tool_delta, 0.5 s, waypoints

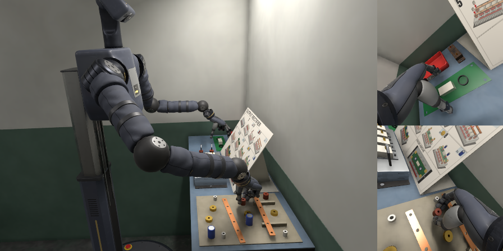R 190 595 836, -10 99 11, 76 1 65, 23, tips 16 28 125, 24 66 125, 7 67 125, -10 40 66, -21 39 60. L 175 577 1469, 0 100 0, -100 0 -1, 94, tips 15 8 124, 24 -101 125, 6 -101 125, -10 -40 66, -22 -39 60. Base. Camera 1475, -1 32 95, 100 4 0

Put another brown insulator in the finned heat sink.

R500500504499500500478t499505500i500495500m500493500r500500499l500500499 L500500500500500500499t500500500i500500500m500499500r500500499l500500500 B500500500
